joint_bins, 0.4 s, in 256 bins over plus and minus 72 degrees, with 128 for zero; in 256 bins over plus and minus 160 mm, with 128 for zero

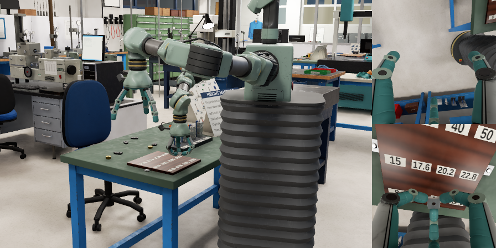R joints 80 17 -111 109 -132 85 21, 394 -32 39, 0 0 -100, -62 -78 0, 25, tips 0 -22 132, 18 10 133, -17 10 132. L joints 113 71 -101 106 -122 121 -96, 424 420 304, 0 0 -100, 0 -100 0, 142, tips 0 82 147, 71 -41 147, -71 -41 147. Torso joints 435. Base. Camera -39 1744 582, 22 -95 -22, -97 -22 1

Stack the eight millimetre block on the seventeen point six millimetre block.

134 150 127 133 133 125 117 19 128 128 128 128 128 128 128 128 128 128 128 128 128 128 128 128 255 128 128 128 128 128 128 128 128 128 128 128 128 128
